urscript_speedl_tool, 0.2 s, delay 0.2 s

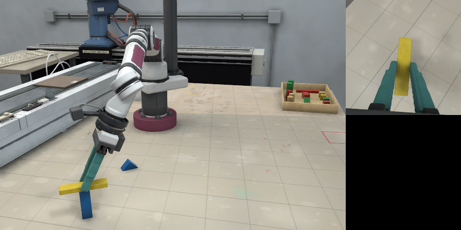R -207 416 707, -43 89 -14, -30 0 95, 24. Camera 1258, -1 34 94, 100 2 0

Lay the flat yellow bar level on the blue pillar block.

speedl(in_tool([-0.001, 0.000, 0.002, 0.01, 0.01, 0.00]), a=5)
rq_move(109)
